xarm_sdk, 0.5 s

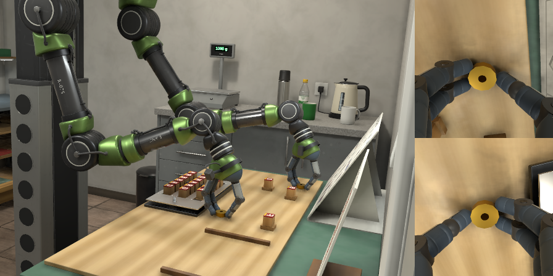R 558 -123 28, -4 1 -100, -99 13 4, 24, tips 0 -21 146, 12 20 147, -12 19 147. L 697 241 28, -4 2 -100, 95 -31 -4, 24, tips 0 21 145, 12 -20 147, -12 -21 147. Base. Camera 937 -1173 442, -37 91 -19, 92 39 5
right.set_servo_cartesian([557.8, -123.3, 28.0, 177.9, 0.0, -97.7])
right.set_gripper_position(159)
right.move_thumb(0.0, -21.1, 145.8)
right.move_index(11.5, 20.4, 146.6)
right.move_middle(-11.5, 18.8, 147.3)
left.set_servo_cartesian([697.0, 240.5, 27.7, -177.8, -0.3, 71.7])
left.set_gripper_position(165)
left.move_thumb(0.0, 21.1, 145.4)
left.move_index(11.5, -20.2, 146.5)
left.move_middle(-11.5, -20.7, 146.5)
base.move(0.0, 0.0, 0.0)

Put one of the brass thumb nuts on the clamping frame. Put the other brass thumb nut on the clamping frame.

right.set_servo_cartesian([557.6, -123.4, 30.6, 177.9, 0.0, -97.7])
right.set_gripper_position(36)
right.move_thumb(0.0, -9.2, 142.1)
right.move_index(11.5, 11.6, 144.1)
right.move_middle(-11.5, 8.1, 144.1)
left.set_servo_cartesian([696.5, 241.3, 30.1, -177.8, -0.2, 71.7])
left.set_gripper_position(40)
left.move_thumb(0.0, 9.9, 141.9)
left.move_index(11.5, -11.3, 144.0)
left.move_middle(-11.5, -12.2, 144.1)
base.move(0.1, 0.0, 0.0)
